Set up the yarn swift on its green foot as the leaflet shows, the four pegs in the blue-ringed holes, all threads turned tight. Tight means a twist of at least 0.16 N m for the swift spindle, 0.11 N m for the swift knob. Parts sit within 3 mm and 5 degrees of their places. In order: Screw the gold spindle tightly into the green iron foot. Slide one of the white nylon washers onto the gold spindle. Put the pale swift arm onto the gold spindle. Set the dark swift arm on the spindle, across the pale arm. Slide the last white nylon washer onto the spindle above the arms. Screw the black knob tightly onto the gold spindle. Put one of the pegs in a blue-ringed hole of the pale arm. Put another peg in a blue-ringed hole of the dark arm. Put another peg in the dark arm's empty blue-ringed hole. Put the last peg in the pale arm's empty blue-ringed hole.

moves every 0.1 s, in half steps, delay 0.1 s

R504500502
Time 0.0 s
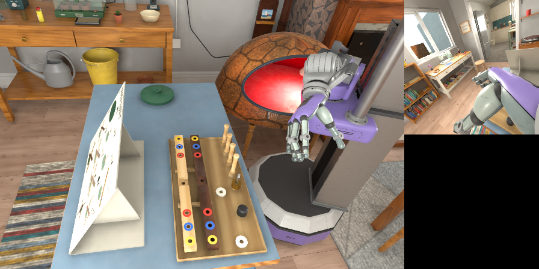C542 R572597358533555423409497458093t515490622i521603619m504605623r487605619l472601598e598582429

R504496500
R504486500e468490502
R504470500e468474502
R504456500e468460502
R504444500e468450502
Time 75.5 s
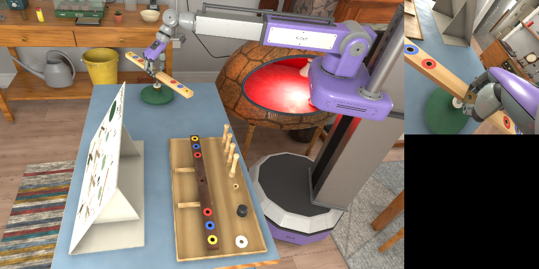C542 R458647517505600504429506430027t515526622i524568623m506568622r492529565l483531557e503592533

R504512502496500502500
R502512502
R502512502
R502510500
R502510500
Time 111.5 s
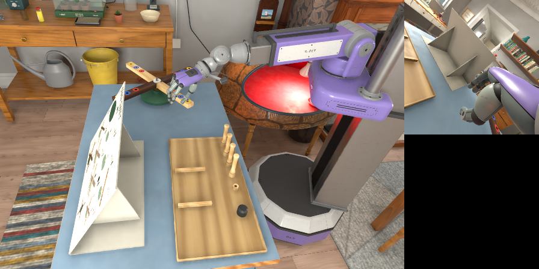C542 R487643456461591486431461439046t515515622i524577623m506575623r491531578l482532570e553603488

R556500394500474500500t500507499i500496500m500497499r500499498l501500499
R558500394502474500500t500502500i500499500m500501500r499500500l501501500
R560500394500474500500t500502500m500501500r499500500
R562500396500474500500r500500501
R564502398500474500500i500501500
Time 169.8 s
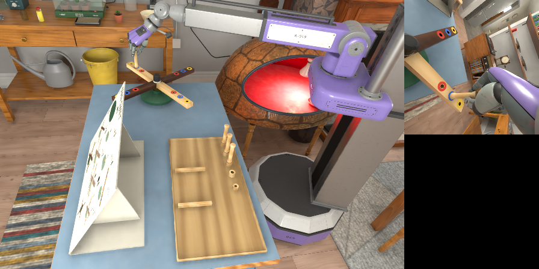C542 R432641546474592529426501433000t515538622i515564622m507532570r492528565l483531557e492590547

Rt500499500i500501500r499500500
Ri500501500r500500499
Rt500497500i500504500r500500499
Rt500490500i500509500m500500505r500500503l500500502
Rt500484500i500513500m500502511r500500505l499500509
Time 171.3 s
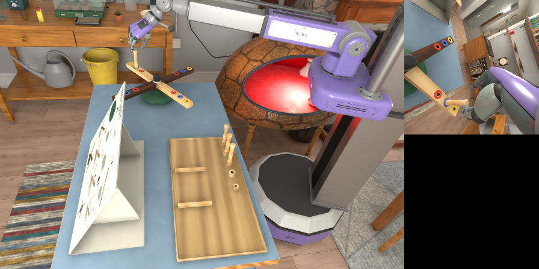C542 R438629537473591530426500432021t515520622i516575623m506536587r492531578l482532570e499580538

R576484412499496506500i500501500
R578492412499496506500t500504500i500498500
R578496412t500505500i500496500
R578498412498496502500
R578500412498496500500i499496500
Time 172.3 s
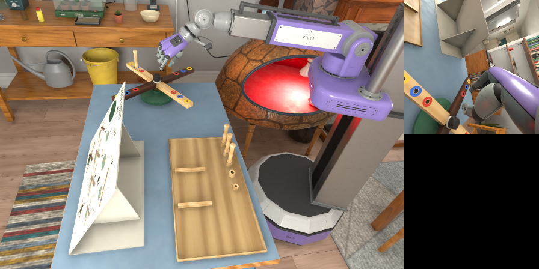C542 R475627491468591527431497428013t515525622i515570623m506536587r492531578l482532570e538581502

R578506412
R578506412500496496500
R578506412
R576506412500498496500
R578508410498498496500
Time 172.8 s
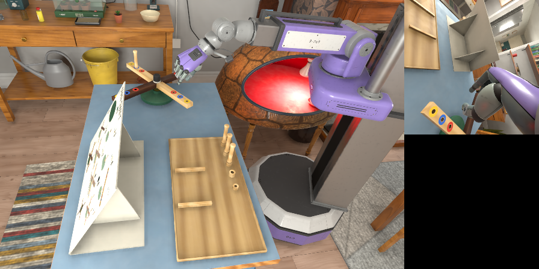C542 R493628469469591527432499427013t515525622i515570623m506536587r492531578l482532571e554582484

R578510410498496496500
R578510412
R578510412500496498500
R578512412500496498500
R578514412
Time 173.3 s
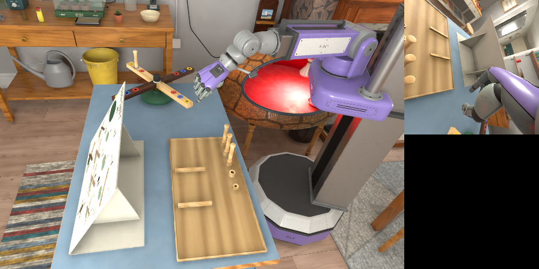C542 R512631446470592526434500425013t515525622i515570623m506536587r492531578l482532571e570584467

R578514410498496500500
R578516410498496500500
R578518412
R576520414500496498500
R574522416
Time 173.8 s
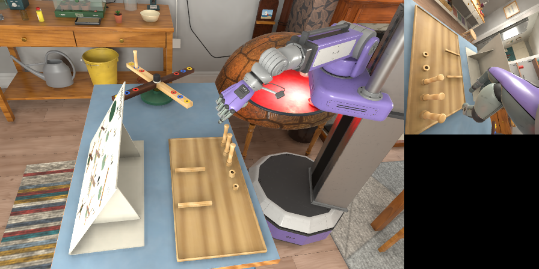C542 R530635424470592525436500423013t515525622i515570623m506536587r492531578l482532571e585588450

R564528427498496500500
R553534441
R532536465
R509534487
R500524502
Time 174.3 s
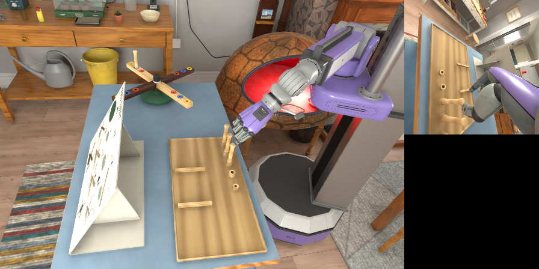C542 R540643411469592525437500422013t515525622i515570623m506536587r492531578l482532571e592594441

R500512504
hold
hold
R498512504
R493524507500498500500
R491536511
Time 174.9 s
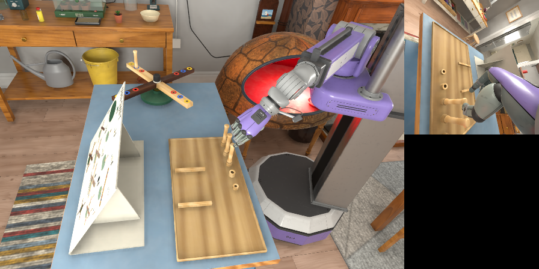C542 R539645412469592524437500422013t515525622i515570623m506536587r492531578l482532571e591597442

R491540511
R493536511
R493530509t500502500i500498500
R495524508t500505500i500495499
R498518504
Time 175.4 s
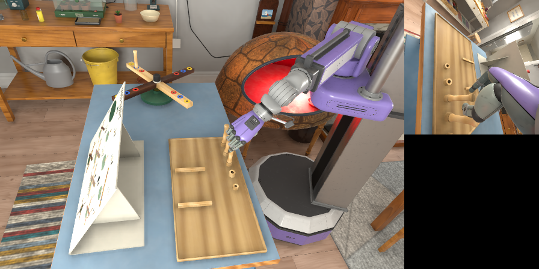C542 R536654415469592524438500422012t515526622i515569623m506536587r492531578l482532571e588603444

Rt500504500i500496499
Rt500504500i500501500
Rt500504500
Rt500504500
Rt500504500
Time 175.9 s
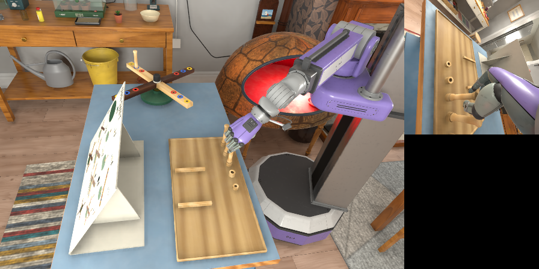C542 R536656415469592524438500422003t515533622i515565622m506536587r492531578l482532571e588604444

R502502500t500504500
Rt500504500i500506501
Rt500504500
R504500500t500504500
Rt500504500
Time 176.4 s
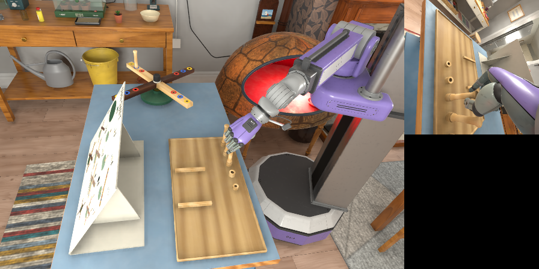C542 R536656415469592524438500422001t515538622i515571623m506536587r492531578l482532571e588604444

Rt500504500m500500499
Rt500504500
Rt500503500i500498500
Rt500504498i500491499m500499498r500500498l501500499
Rt500502499i500495499m500499499r499500500l501500500
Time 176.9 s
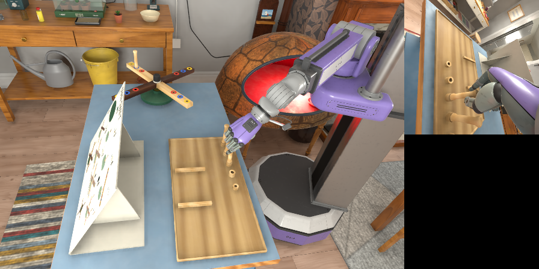C542 R536656415469592524438500422000t516540623i515571623m506537587r492531578l482532570e588604444

Rt499503499i500494499
Rt500504498i500497500
Rt501509496i501493499m500498497r500499497l501500498
Rt502514494i502489498m500498496r500499496l502499496
Rm500498496
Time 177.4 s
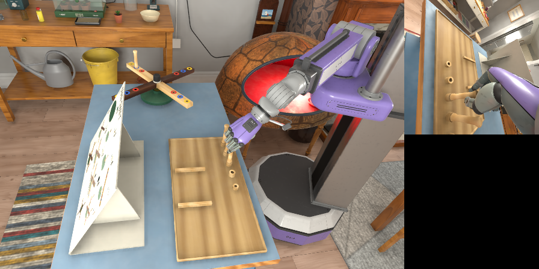C542 R536656415469592524438500422000t516541622i515566623m506537586r491531577l482532569e588604444

Rt501513495m500498496r500499496l502499496
Ri501490498m501498496r500499496l501499496
Rm501498496r500499496l501499496
R504498500m500498496r500499496l501499496
R504490500m500498496r500499496l501500497
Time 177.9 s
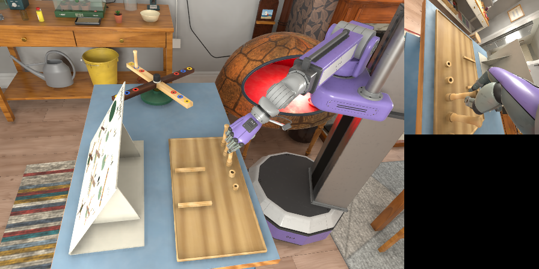C542 R536656415469592524438500422000t516541622i515565623m506535583r491529572l483530562e588604444

R502478500
R502464500m500498496r500499496l500501498
R502450500
R504426500m500499496r500500496l500501498
R504408502m501499496r500500496
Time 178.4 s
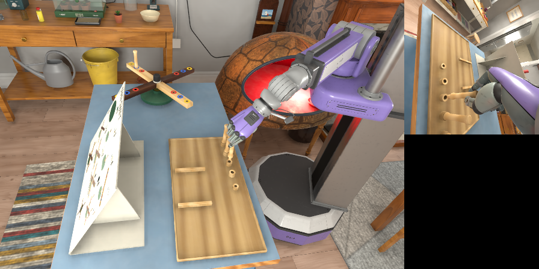C542 R536645415469592524438500422000t516541622i515565623m506534581r492528567l483531558e588596444

R499398510500502500500
R489404525m501499496r500500497
R474430555500504500500
R458460586502504500500
R448480603502504500500t500512495m500499496r500501498
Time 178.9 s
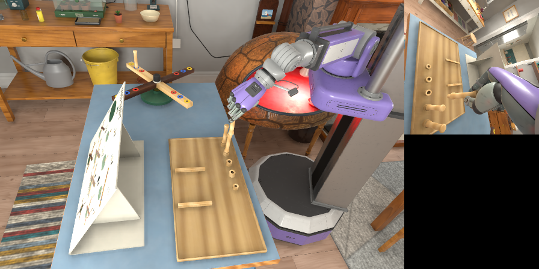C542 R531625425470592524436500423000t516541622i515565623m507534578r492528565l483531557e585580452

R446486607500506500500
R446490607500506500500m500499496
R446494605502506500500m500499496
R448496605502506502500
R450496607m500499496
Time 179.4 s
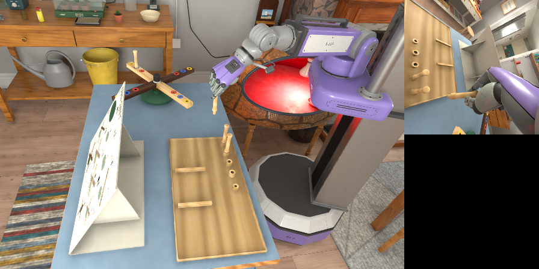C542 R517623452471592526433500426000t515541622i515566623m507533573r492529564l483531557e575578472

R452498607500506502500
R452498607502506500500
R454500610502506500500
R458500610
R460502610500506500500
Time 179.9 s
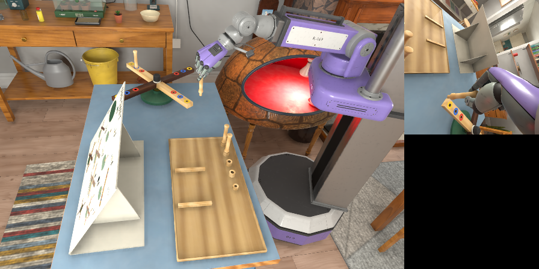C542 R505623479472592527430500428000t515542622i515566623m507533571r492529564l483531557e565577493

R462504610502506500500
R465506613502506502500
R467506613502506502500
R469506613500506500500
R471508614500506500500
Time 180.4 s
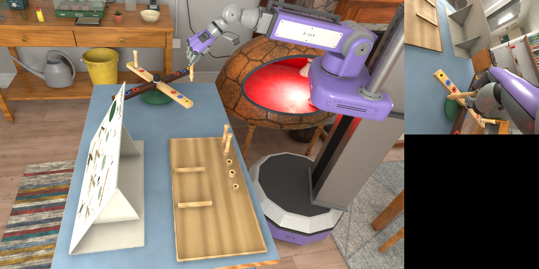C542 R496624507474592528427500432000t515542622i515566623m507533571r492529564l483531557e557578514

R473510616502506500500
R473512614
R473514612502504500500
R476518606500506500500
R478522590
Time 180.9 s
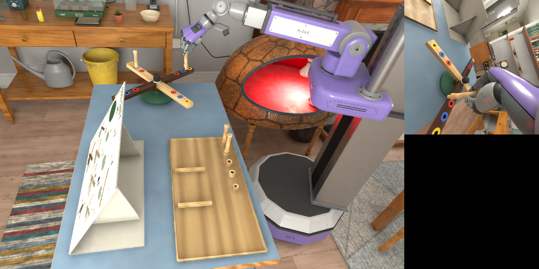C542 R490627535475592529424500435000t515542622i515566623m507533571r492529564l483531557e550580536

R482526570502504502500
R491528543
R498528518
R502518504
Rt502511495
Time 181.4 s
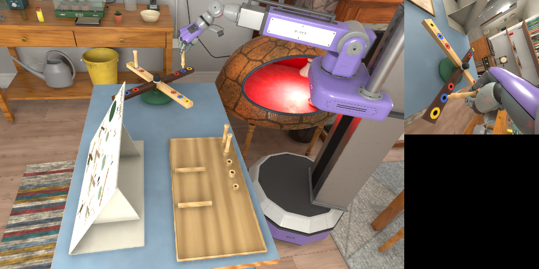C542 R487634545475592530423500436000t515542622i515566623m507533571r492529564l483531557e548585543

hold
hold
hold
R506504503
R510508503498500502500
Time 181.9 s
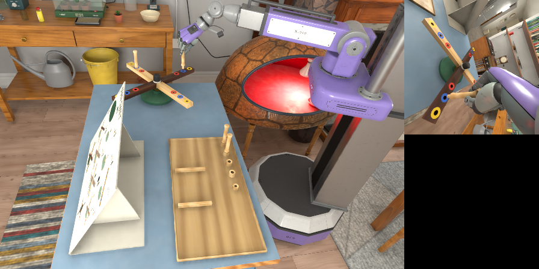C542 R487634545475592530423500436000t516542622i515566623m507533571r492529564l483531557e548586543

R512510503498500504500
R512510503499500506500
R510510503499500506500
R506508503
R502508504
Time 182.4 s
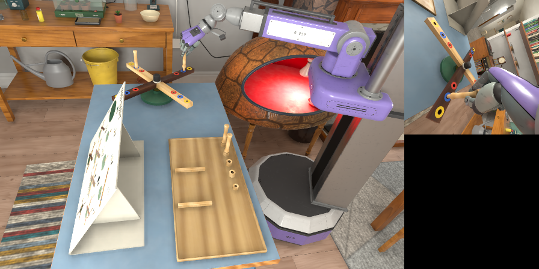C542 R489636546471591529423497436000t516542622i515566623m507533571r492529564l483531557e551589544

R498508504
R496506502
R498506500
R500508500
R502508500
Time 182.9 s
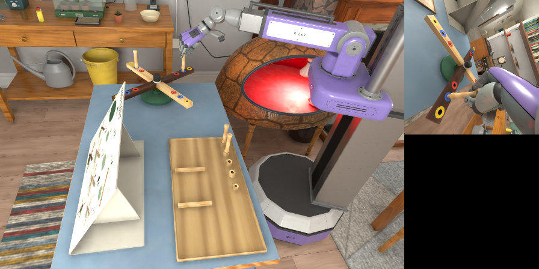C542 R488638546471591529423497436000t516542622i515566623m507533571r492529564l483531557e550590544

hold
hold
hold
R504502502
R504506502
R502510500
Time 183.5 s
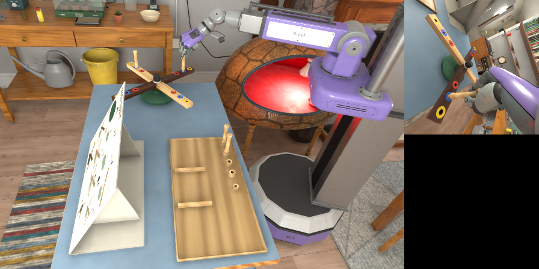C542 R488639546471591529423497436000t516542622i515566623m507533570r492529564l483531557e551591544

R502512500t500509496
R502512500t500504498i500495499r500500499
R502510502t501500500i500501500r500500499l499500500
R502508500t501500500r499500500l499500500
Rt500499500i500501500r499500500l501500500
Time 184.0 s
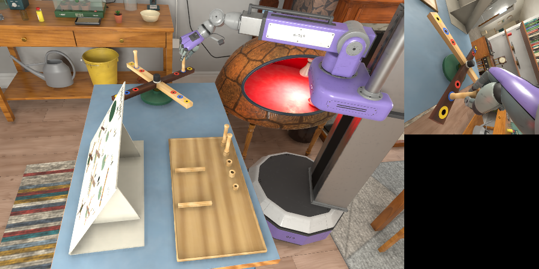C542 R488642546471591529423497436000t516540622i515567623m507533570r492529564l482531556e550593544

Ri500501500r500500501l501500500
Rt500498500i500502500r501500500
R502500502t500493500i500506500m500500503r500500502l500500502
Rt499486500i500510500r500501505l500499505
Rt499483500i500511500m500502510r499501506l500500509
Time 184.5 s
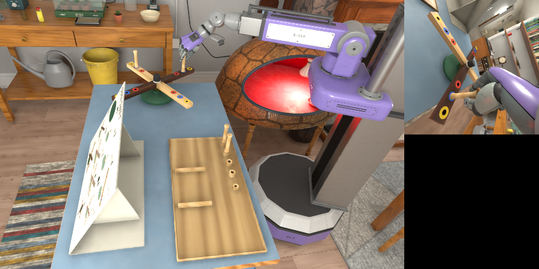C542 R488642546471591529423497436004t516533622i515573623m507533572r492529567l483531558e550593544

Rm500501507l500500506
Ri500503500m499503509r500501503l500500506
R504496498t500497500i500499500m499502508r500501503l500502507
R507482495i500498500r500501503
R511466487i500497500m500501503r500501503
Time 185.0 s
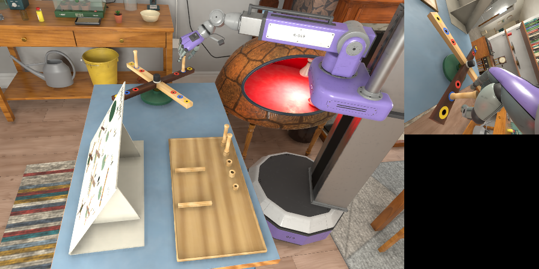C542 R488641545471591529423497436022t515521622i515579623m506535585r492531575l482531568e551592544

R514450481i500497500m500501502r500500502
R519444470500496500500i500497500r500500502
R526454449500482500500
R534470425500468500500l500500501
R538484412500462500500
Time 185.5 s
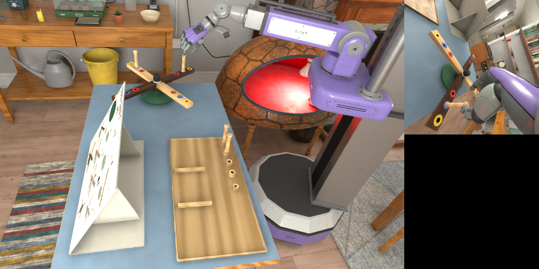C542 R493629535468591526431497428021t515520622i516576623m506536587r492531578l482532570e555583538

R537494405498460498500t500502500i499499500
R537500403498460498500t500504500i499496500
R537502403498458498500t500504500
R539504406500458500500t500503500i500496500
R541506406500460500500i500499500
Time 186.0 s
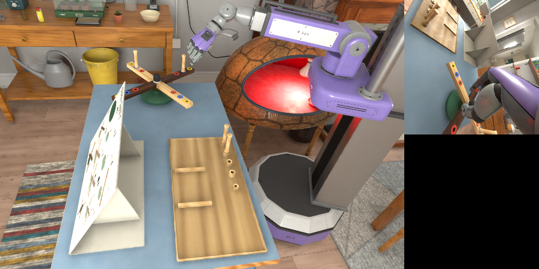C542 R501629511462591515459498409015t515524622i515572623m506536587r492531578l482532570e559583526

R543508404500460498500t500499500i500501500
R545508406498460498500t500499500i500501500
R546510409498458498500t500504499i501496500m500500499r500500499l501500500
R553512407500458498500t500510498i501491499m500498496r500499496l501500497
R557512408500458498500t501512497i501488498l502499496
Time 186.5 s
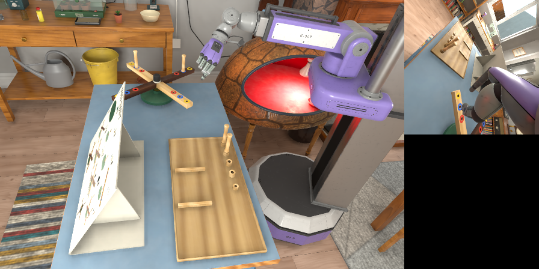C542 R512631487460592502492499400010t515527621i516568623m506536586r492531577l482532570e561584513

R559514408500460498500t500498501i499502500m500500501r500500501l500501501
R559514408498458500500
R561516408498458500500i499507501l500501502
R562518410500460498500l500500501
R562520410500460498500
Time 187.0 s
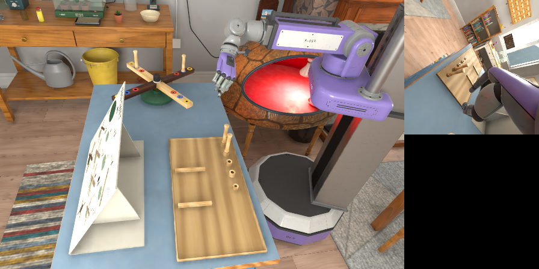C542 R526634464462592490526500403012t515526622i515569623m506536587r492531578l482532570e564587498

R560522412500460498500
R551524421500464500500
R538528434500468500500
R524532448498476500500
R509532469498486498500
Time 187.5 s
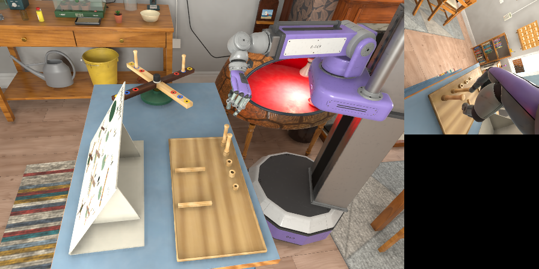C542 R536641445466592480552501415012t515526622i515569623m506536587r492531578l482532570e565592484

R500528486
hold
hold
hold
R496518498
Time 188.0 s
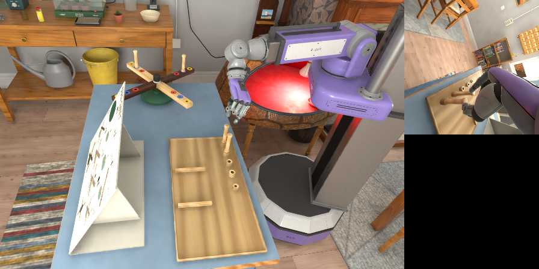C542 R536644443468592479554500416012t515526622i515569623m506536587r492531578l482532570e563594482

R489536493
R485548488
R487546491t500503500i500501500
R489536493t500506500i500498500
R492526495t500506500
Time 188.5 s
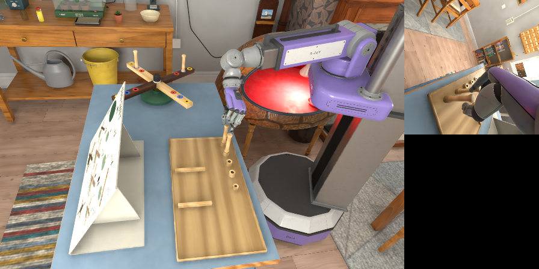C542 R533654441468592479554500416010t515528622i515569623m506536587r492531578l482532570e559602480

R498514498t500506500
Rt500505500i500498500
Rt500505500i500498500
R502500500i500497500
Rt500504500i501496500
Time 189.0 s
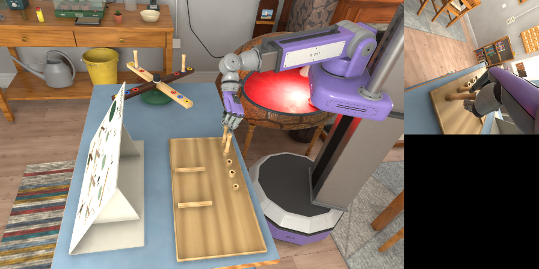C542 R532656440468592479554500416000t515536622i515566623m506536587r492531578l482532570e558604480

Rt500504500i501495500
Rt500504499i501495499
Rt500503499i500498500
Rt501507497i501494499m500499498r500499497l501500499
Rt501511495i501489498m500498496r500499496l502499496
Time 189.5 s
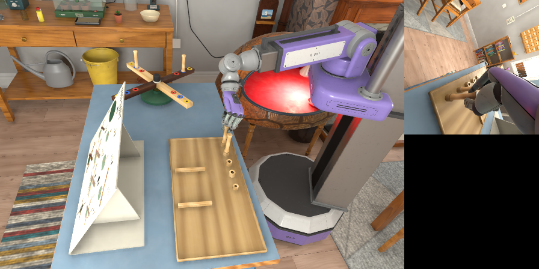C542 R532656440468592479554500416000t516538622i516564622m506536586r492531578l482532570e558604480

Rt501511495i502487497m500498496r500499496
Rt501513495m500498496r500499496l502499496
Rm500498496r500499496l501499496
R502494500m501498496r500499496l501499496
R502482500m501499496r500499496l501499496
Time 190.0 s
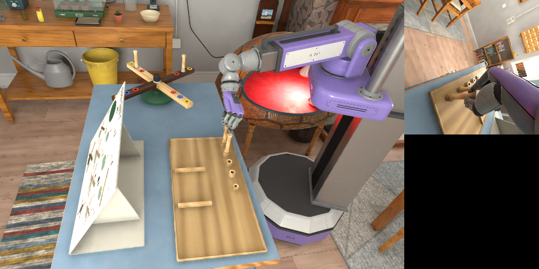C542 R532655440468592479554500416000t516538622i516562622m506533581r492529572l483530563e558604480

R498466502m501499496r500499496l501500496
R491454505500504500500m500499496r500499496
R470450517500512500500m500499496r500499496
R442454530500522500500m500499496r500499496l500500498
R417460539500530502500m500499496r500500496
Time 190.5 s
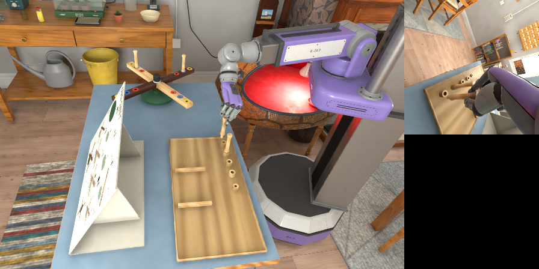C542 R526645443466592482548500412000t516538622i516562622m507532576r492528567l484530559e555595482

R404466546500534502500
R400470547500534500500m500500497l500501499
R400472547500534500500
R398474547500534502500i501488497m500500497r499501498
R400478547500534502500
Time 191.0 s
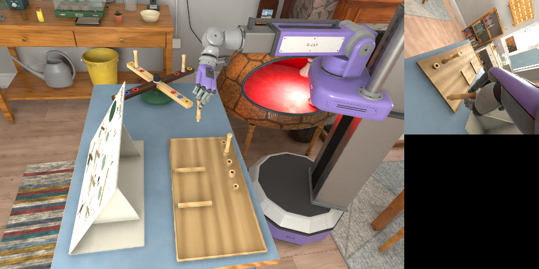C542 R501637455463592492521499402000t515538622i516562622m507532572r492528565l483531556e540588490

R398480549502534502500
R398480549502534502500
R396480549500534502500
R396482549500534502500
R396484549502536502500
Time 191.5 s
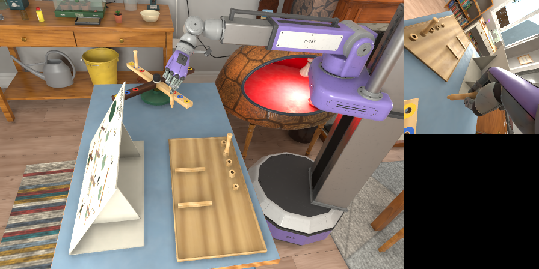C542 R475632468462593503492500400000t515538622i516562622m507532571r492529564l483531556e522584497

R398486549502536502500
R398488549502534502500
R396488549500534502500
R396492547500534502500
R400494545500532502500
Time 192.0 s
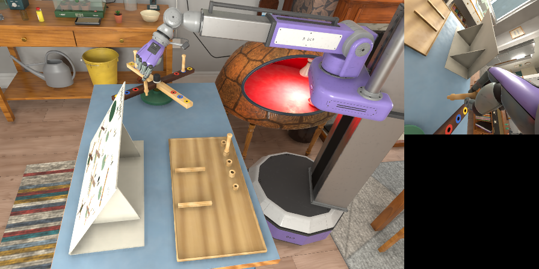C542 R449630481465593514463500407000t515538622i516562622m507532570r492529564l483531556e503581502

R409500544502530504500
R424506536502526504500
R447516524502518502500
R472524513500510502500
R491524505500506502500
